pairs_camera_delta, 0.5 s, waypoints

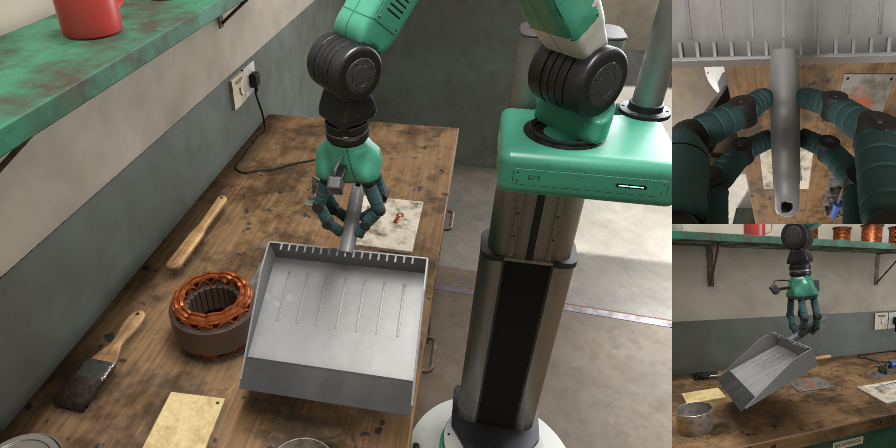R 25 -4 877, 6 78 63, -98 -9 20, 15, tips 19 -15 146, 18 16 146, -18 16 146, -18 -14 145. Camera 724, -3 -83 -56

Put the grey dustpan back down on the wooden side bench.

position x=+35 y=+51 z=+150 rotation rx=-20.7 ry=-0.9 rz=+5.5 grip=-15 thumb thumb_x=+0 thumb_y=+30 thumb_z=-17 index index_x=+0 index_y=-43 index_z=-29 middle middle_x=+0 middle_y=-43 middle_z=-28 ring ring_x=+0 ring_y=+40 ring_z=-26
